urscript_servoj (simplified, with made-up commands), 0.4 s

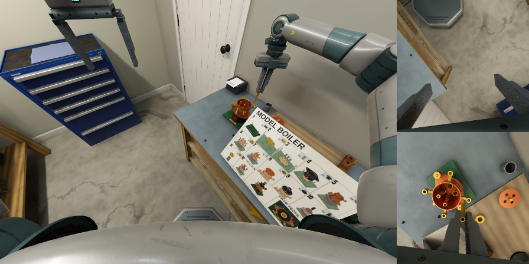R joints 96 38 -94 71 -82 96 40, 707 -319 238, -11 1 -99, -12 -99 0, 10. L joints 128 45 -107 99 -63 97 -119, 567 276 443, 0 0 -100, -16 99 0, 128. Torso joints 741. Base. Camera 130 0 657, 59 0 -81, 0 -100 0
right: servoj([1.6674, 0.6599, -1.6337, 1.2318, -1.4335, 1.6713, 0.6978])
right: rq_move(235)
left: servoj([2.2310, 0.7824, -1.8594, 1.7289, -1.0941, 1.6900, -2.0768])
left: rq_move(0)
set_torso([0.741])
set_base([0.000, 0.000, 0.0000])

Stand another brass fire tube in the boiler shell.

right: servoj([1.6065, 0.5304, -1.6688, 1.0886, -1.4415, 1.5826, 0.7600])
right: rq_move(240)
left: servoj([2.2313, 0.7829, -1.8590, 1.7300, -1.0933, 1.6898, -2.0761])
set_base([0.000, 0.000, -0.0001])
